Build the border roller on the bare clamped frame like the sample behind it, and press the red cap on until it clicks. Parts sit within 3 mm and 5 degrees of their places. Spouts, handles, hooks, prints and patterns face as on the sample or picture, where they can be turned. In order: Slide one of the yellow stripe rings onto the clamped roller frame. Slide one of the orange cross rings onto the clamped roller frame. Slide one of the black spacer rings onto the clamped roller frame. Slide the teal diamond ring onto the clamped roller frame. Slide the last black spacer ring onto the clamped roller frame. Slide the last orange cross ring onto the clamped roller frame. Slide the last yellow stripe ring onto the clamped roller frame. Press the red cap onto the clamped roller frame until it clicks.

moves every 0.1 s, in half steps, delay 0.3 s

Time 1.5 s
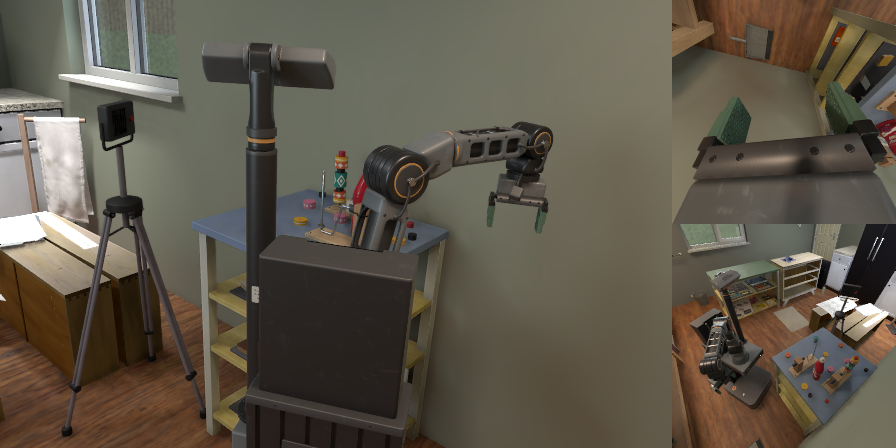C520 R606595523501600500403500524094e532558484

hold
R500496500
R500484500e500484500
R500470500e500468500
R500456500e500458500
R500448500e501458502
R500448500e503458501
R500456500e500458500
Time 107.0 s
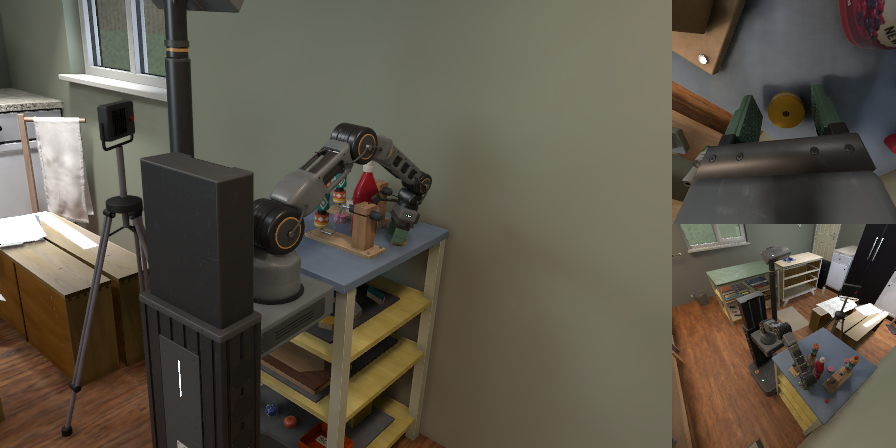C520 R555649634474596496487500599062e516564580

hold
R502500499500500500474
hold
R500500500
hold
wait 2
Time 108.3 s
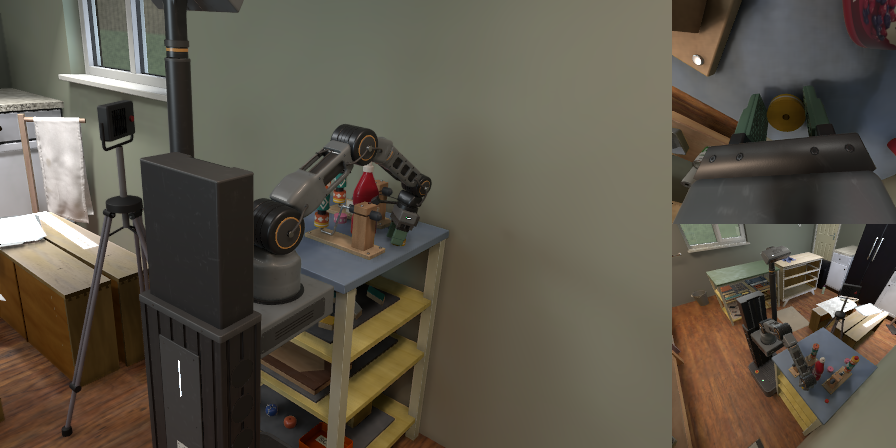C520 R555651634474596497487500599045e516565581

R472398496499510498500
R460396496499518498500
R450400497499522498500
R440406496499524498500
R432412496500524500500
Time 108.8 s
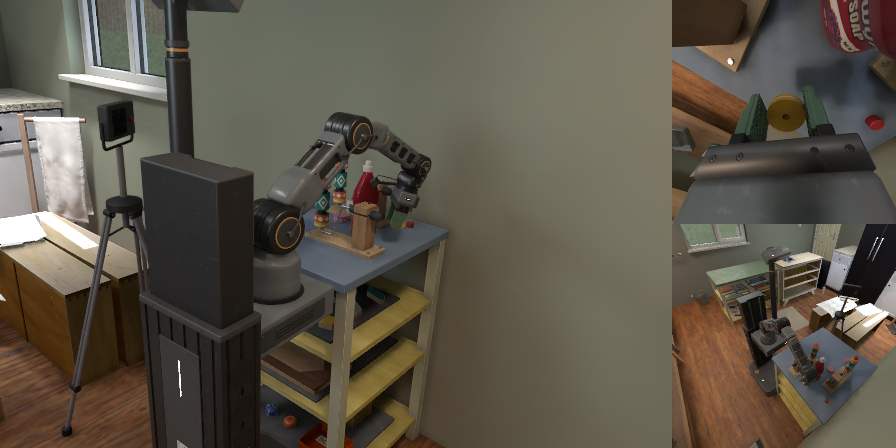C520 R552632633475597498491500600045e511555576

R426416500500524500500
R422420502500524500500
R414426504500524500500
R410434509499522503500
R409442514499520503500
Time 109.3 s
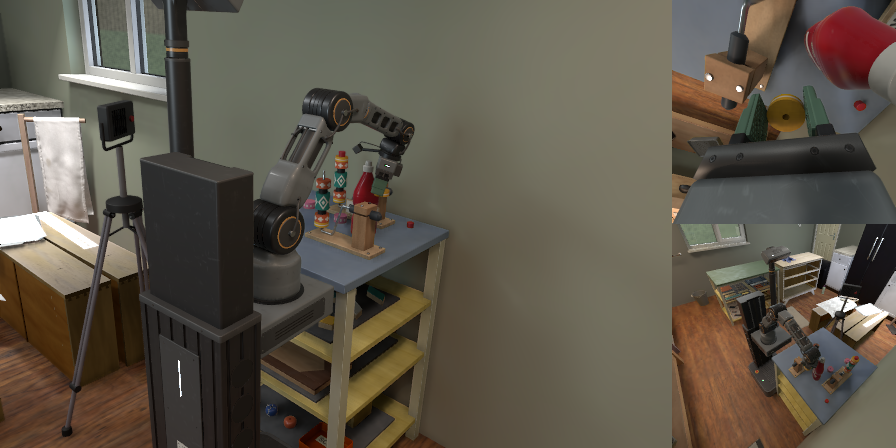C520 R536608632476597503513500599045e496540566

R412454519501520502500
R415466522501518502500
R425478526501514502500
R435490527501510502500
R447502524501506502500
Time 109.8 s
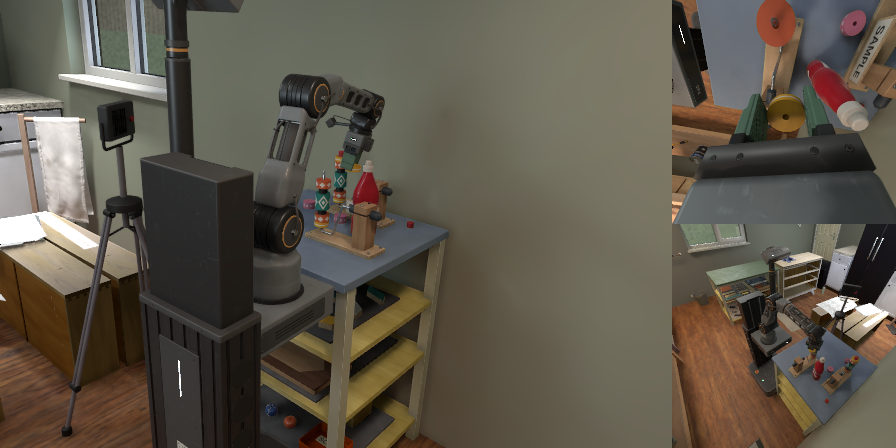C520 R513591635477597508532500595045e483533558

R458510520
R471514515
R479516508
R488516503
R494516501
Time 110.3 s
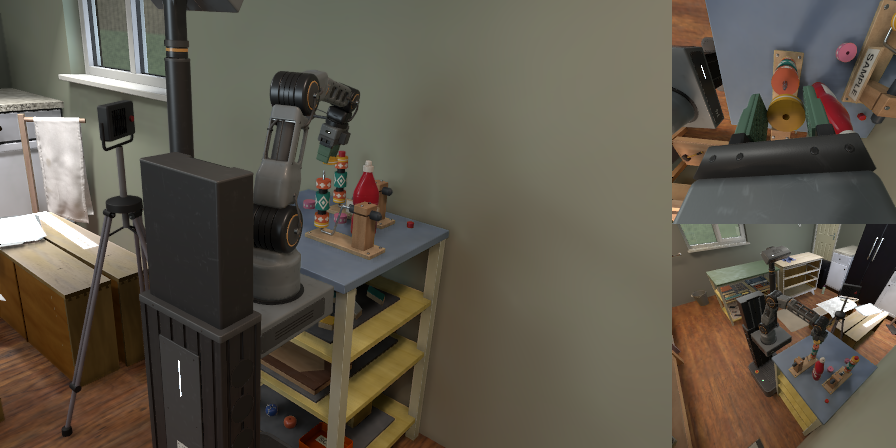C520 R496589641477597510540500592045e479532557

R500512500
R502510499
R502506499
hold
R500500500
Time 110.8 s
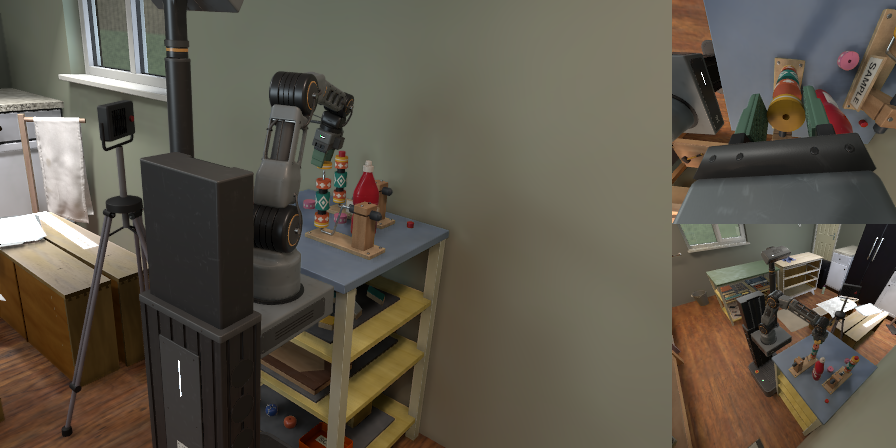C520 R493593643476597510540500592045e478532558

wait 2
R500502500
R498506501
R498510501
R500510500
R500510500
R500510500
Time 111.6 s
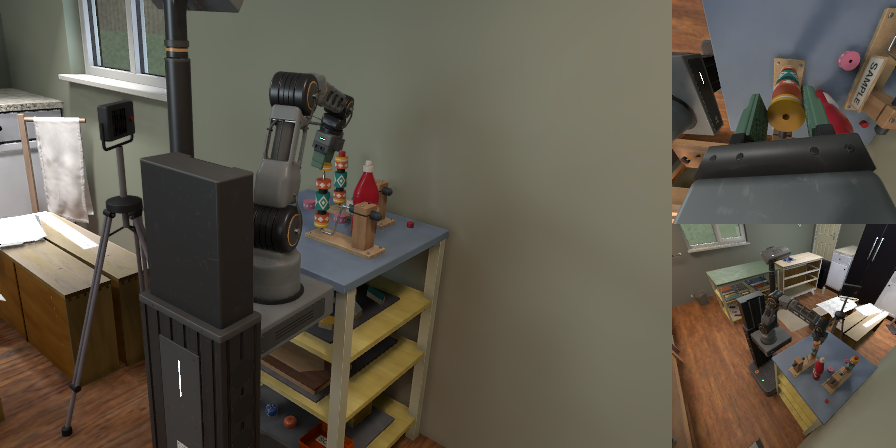C520 R493595643476597511540500592045e478532558

R500510500
R499510498
R499510498
R500510500
R501510502
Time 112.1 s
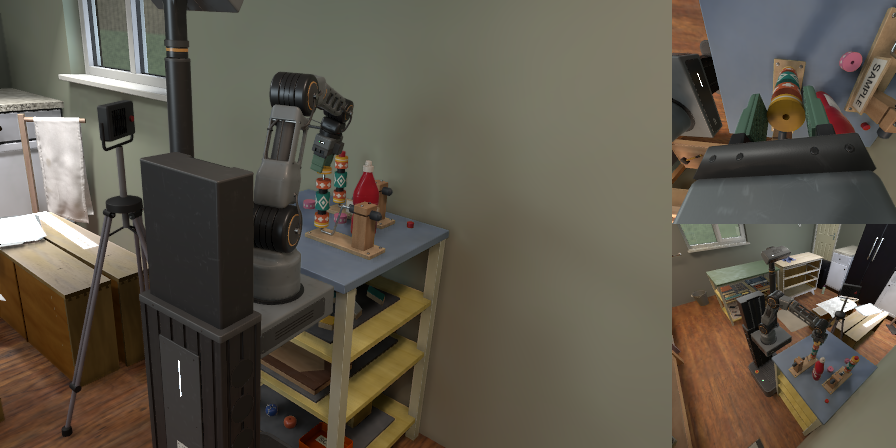C520 R493597643476597511540500592045e478532559

R500510500
R500510500
R500508500
R502510499
R502510499
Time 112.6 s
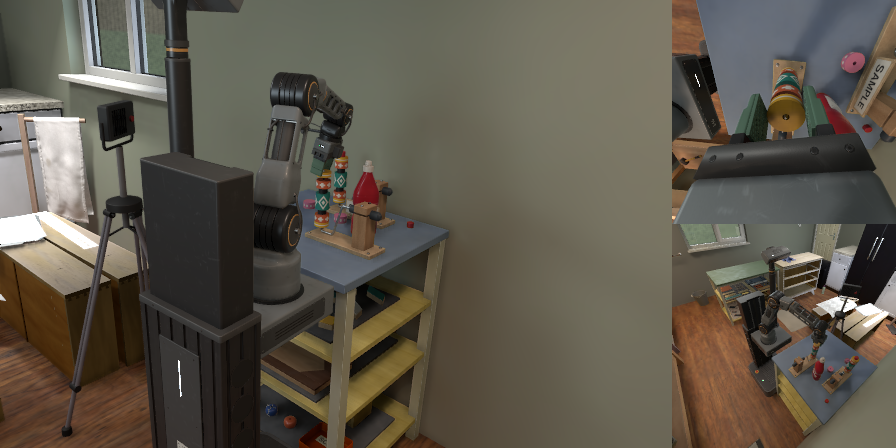C520 R493600643476597510540500592045e478533559

R500508500
hold
hold
hold
R500500500500502500510
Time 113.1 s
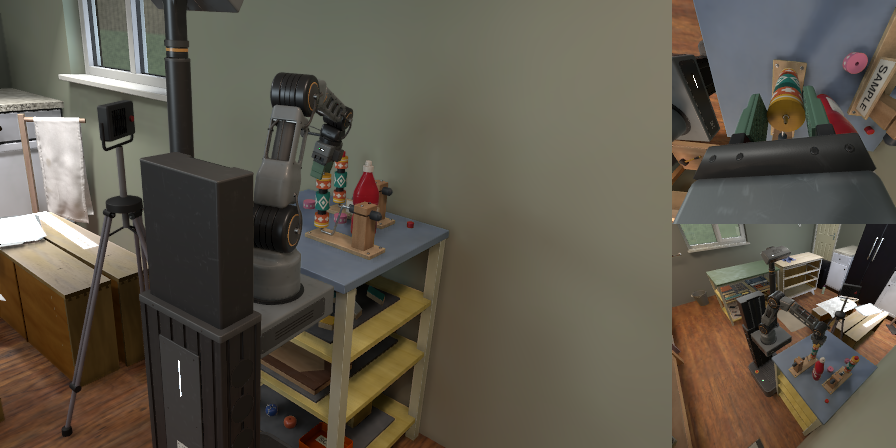C520 R493603643476597511540500592045e479533560

R500500500500502500508
R500500500500500500500
hold
hold
hold
R507490496
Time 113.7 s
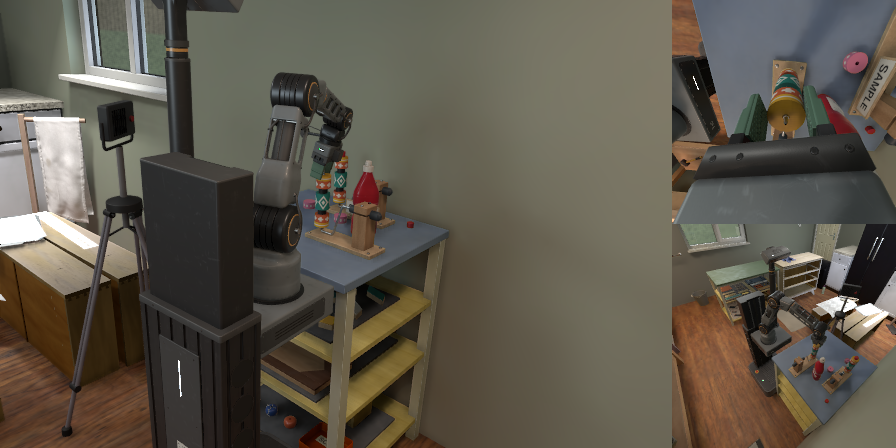C520 R493603643476597511541500591051e478533560

R518470492
R537446488501502502500
R553428487501506506500
R567424491503514510500
R576430499508524514500
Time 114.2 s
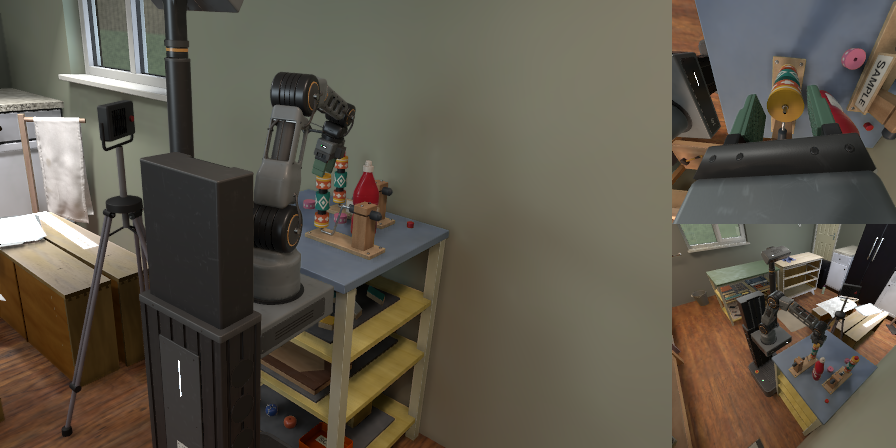C520 R495599642476597511541500591053e479533559

R582440510510530517500
R588450520512530521500
R592464530514530520500
R596480536515532517500
R595496544516532516500
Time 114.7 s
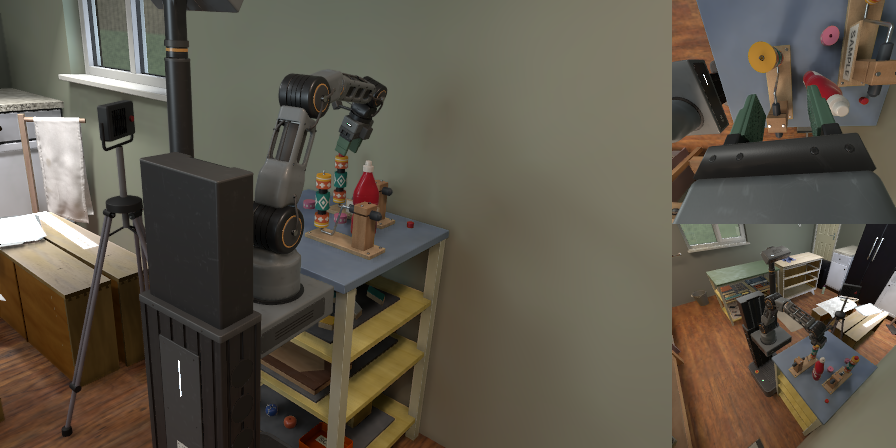C520 R514580641468592522557500582053e484533558

R594512549519530517500
R590528554519530517500
R584544555520530514500
R577556557522530513500
R574566554522530513500
